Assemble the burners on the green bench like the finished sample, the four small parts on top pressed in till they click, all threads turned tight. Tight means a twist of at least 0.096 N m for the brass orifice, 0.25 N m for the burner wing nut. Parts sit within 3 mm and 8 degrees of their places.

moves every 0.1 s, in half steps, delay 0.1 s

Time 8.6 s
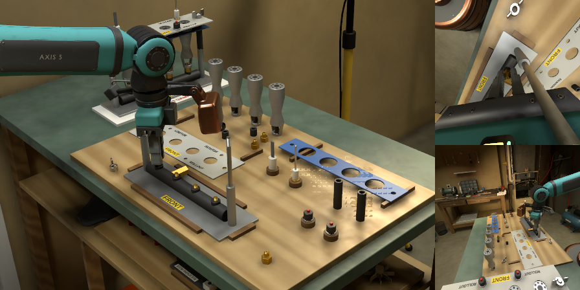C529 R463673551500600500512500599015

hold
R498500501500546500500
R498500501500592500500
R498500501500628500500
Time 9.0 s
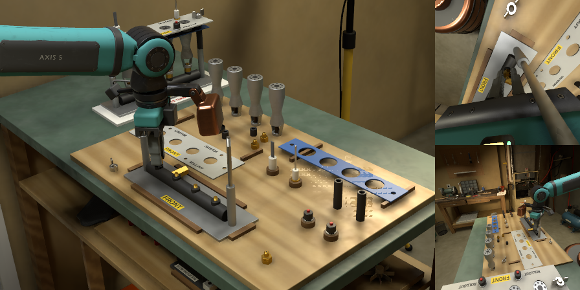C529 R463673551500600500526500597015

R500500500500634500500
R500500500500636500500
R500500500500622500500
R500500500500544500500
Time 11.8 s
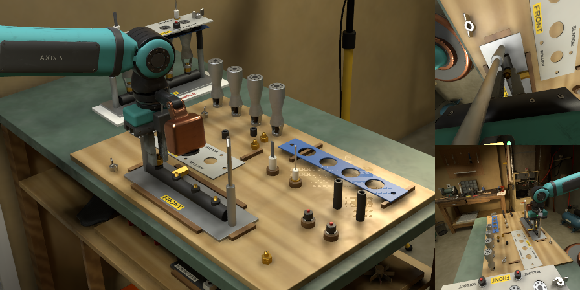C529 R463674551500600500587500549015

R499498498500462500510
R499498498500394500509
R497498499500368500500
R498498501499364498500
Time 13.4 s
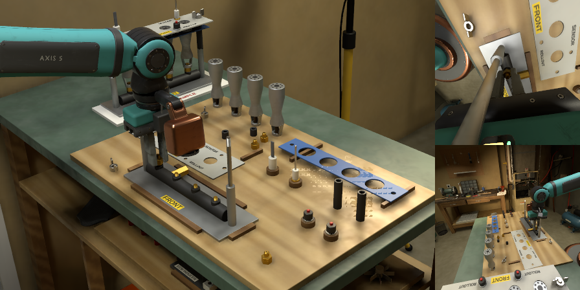C529 R463674551500600500576500566015

R497496499500372500500
R497496499500446500500
R500498500500538500486
R500498500500608500500
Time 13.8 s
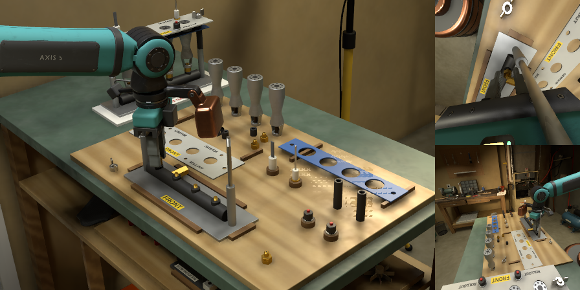C529 R463674551500600500527500596017

R499498498500632500500
R499498498500636500500
R499498498500628500500
R499498498500552500494
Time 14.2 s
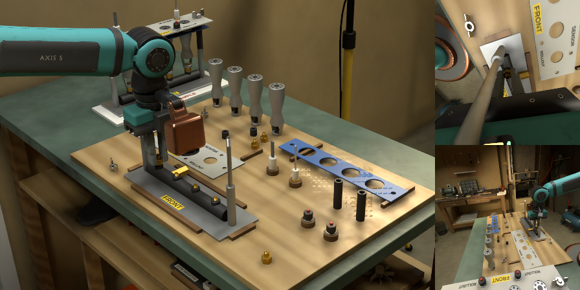C529 R463674551500600500587500549016

R499498498500466500510
R499498498500420500509
R499498498500426500500
R497498499500446500500
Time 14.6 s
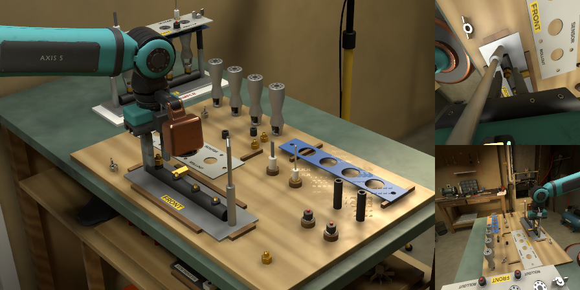C529 R463674551500600500584500554024

R497498499500454500500
R497498499500456500500
R499498498500454500500
R500498500502432499500
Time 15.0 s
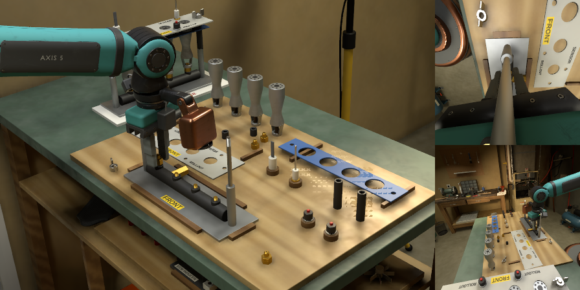C529 R463674551499600500560500580024

R500498500502406499500
R499498498502452499500
R499498498499532498486
R497498499500604500500
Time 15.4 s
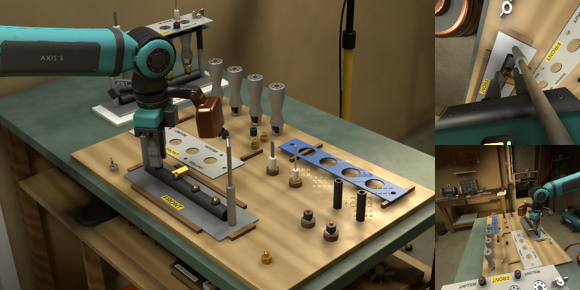C529 R463674551500600500526500596024

R497498499500630500500
R497498499500636500500
R499498498500634500500
R499498498500598500500
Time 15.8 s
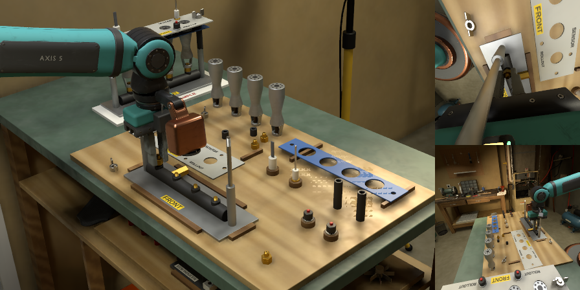C529 R463674551500600500586500551016

R499498498500554500500
R499498498500516500494
hold
hold
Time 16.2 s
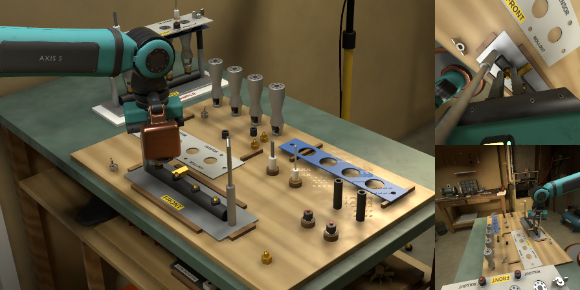C529 R463674551500600500598500519015

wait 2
R499498498500502500510
R499498498500498500509
R497496499500468500500
R498496501500432500500
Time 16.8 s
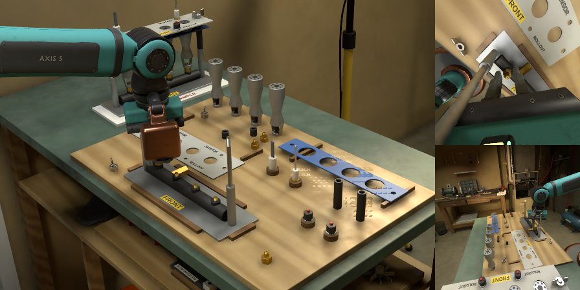C529 R463674551500600500598500519024

R498496501500406500500
R500498500500398500500
R499498498500398500500
R499498498499398498500
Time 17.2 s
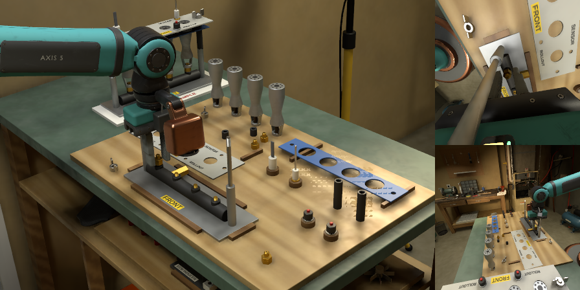C529 R463674551500600500578500563024

R497498499501398497500
R497498499502410499500
R497498499500478500500
R499498498500556500486
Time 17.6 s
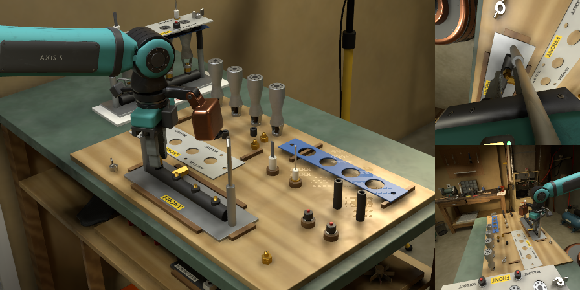C529 R463674551500600500534500594024

R499498498500614500500
R499498498500634500500
R499498498500638500500
R499498498500622500494
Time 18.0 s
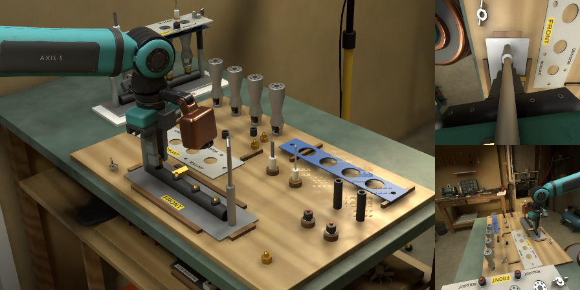C529 R463674551500600500561500579015

R499498498500544500500
R499498498500454500510
R499498498500388500509
R497498499500366500500
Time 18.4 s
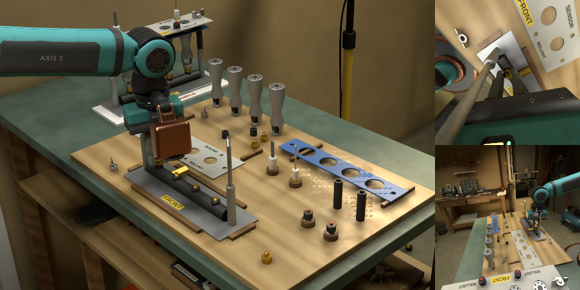C529 R463674551500600500591500542025

R497498499500364500500
R497498499502380499500
R499498498502456499500
R499496498502546499486
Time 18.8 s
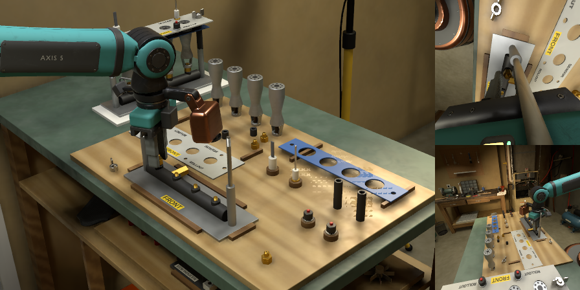C529 R463674551500600500540500592024

R499496498500612500500
R499496498500634500500
R499496498500636500500
R499496498500620500494
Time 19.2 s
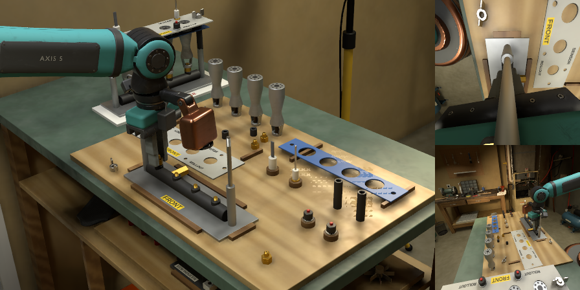C529 R463674551500600501569500572016

R499496498498544501500
R499496498498454501510
R497496499500388500509
R497498499500366500500
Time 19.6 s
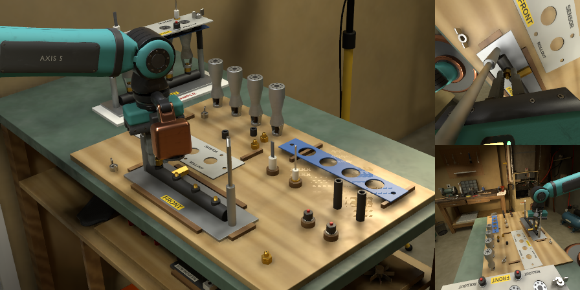C529 R463674551500600500590500543024

R498498501500364500500
R500498500500380500500
R500498500502458499500
R499498498502546499486
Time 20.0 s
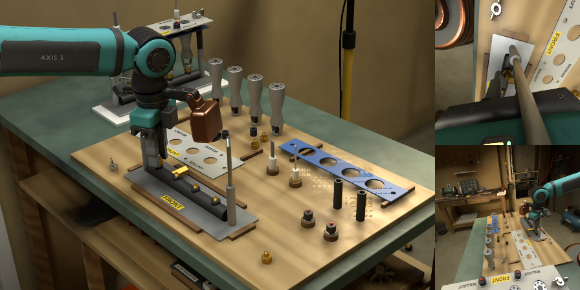C529 R463674551500600500532501595024

R498498497502612499500
R499498498500632500500
R497498499500636500500
R497498499500622500494
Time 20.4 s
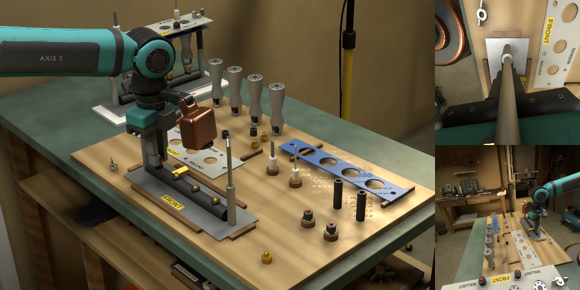C529 R463674551500600501569500572016

R497498499500544500500
R497498499498454501510
R497498499498388501509
R499498498500368500500
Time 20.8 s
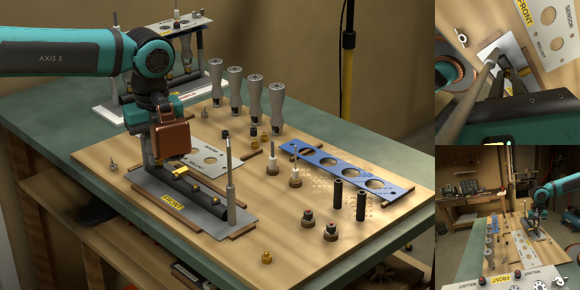C529 R463674551500600500590500543025

R499498498502364499500
R499498498502378499500
R497498499500456500500
R500496500500546500486
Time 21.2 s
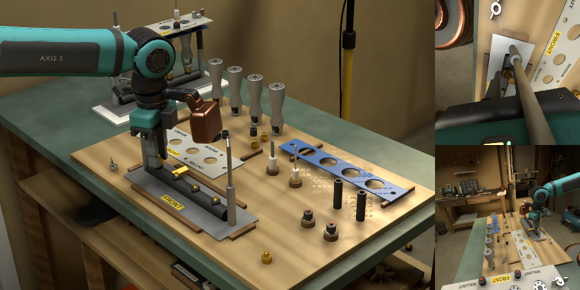C529 R463674551500600500532500595024

R500496500500612500500
R499496498500634500500
R499496498500638500500
R499496498500622500494
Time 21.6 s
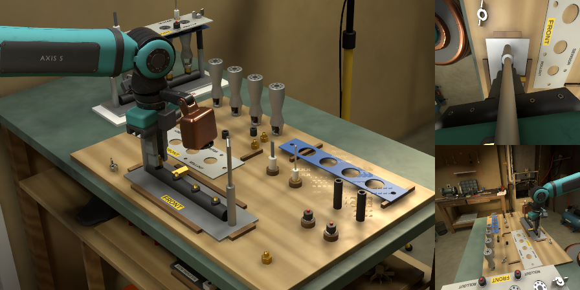C529 R463674551500600500569500573016

R499496498500544500500
R499496498500454500510
R499496498500388500509
R499498498499366498500
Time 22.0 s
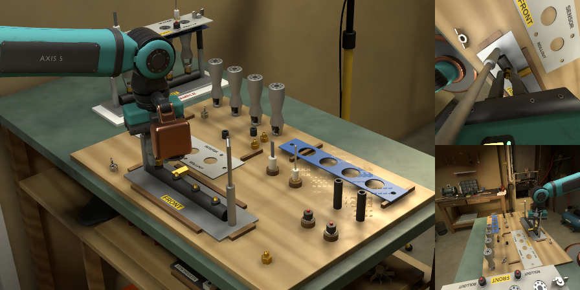C529 R463674551500600500591500543025

R497498499499364498500
R497498499500380500500
R497498499500458500500
R499498498502546499486
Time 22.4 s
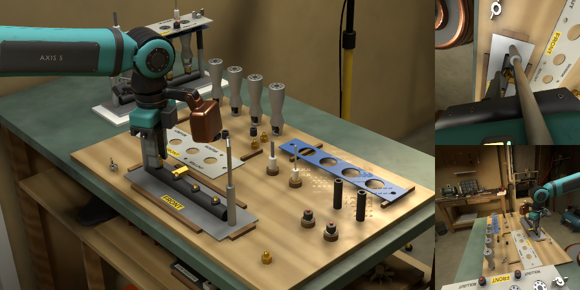C529 R463674551500600500540500592024

R499498498502612499500
R499498498502632499500
R499498498500636500500
R499498498500628500494
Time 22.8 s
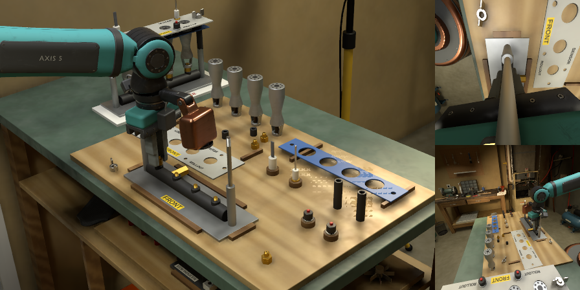C529 R463674551500600500569500572016

R499498498500590500500
R499498498500546500500
hold
hold
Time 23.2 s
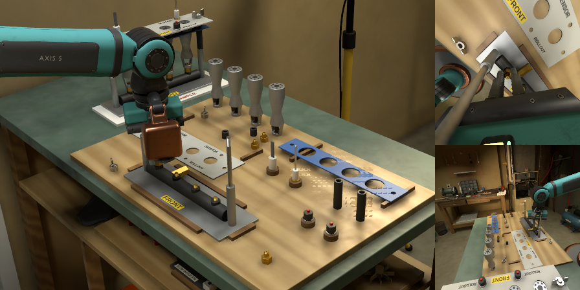C529 R463674551500600500598500520015

hold
R499498498500502500510
R499498498500496500509
R497498499500468500500
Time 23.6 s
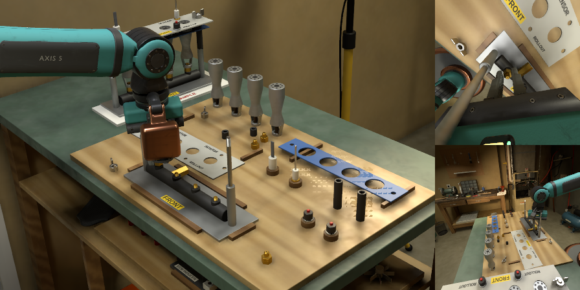C529 R463674551500600500598500519026

R497496499500432500500
R497496499500406500500
R500498500500398500500
R500498500500398500500
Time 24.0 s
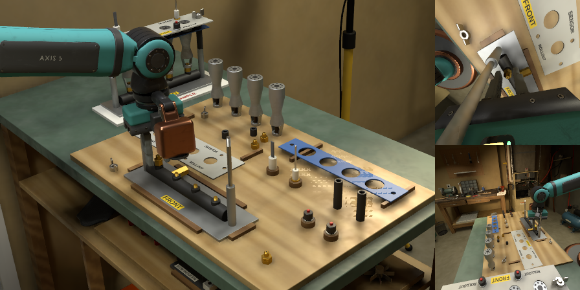C529 R463674551500600500591500542024

R499498498500398500500
R497498499500396500500
R497498499502410499500
R499498498502478499500
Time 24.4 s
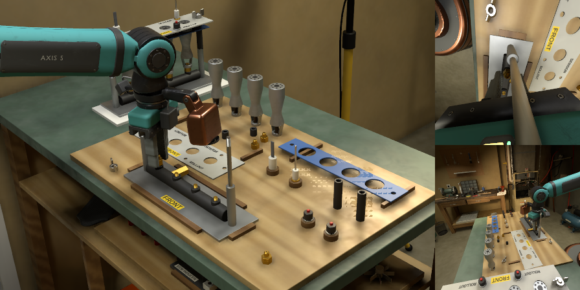C529 R463674551500600500541500591024

R499498498502558499486
R499498498500616500500
R497498499500634500500
R497498499500636500500
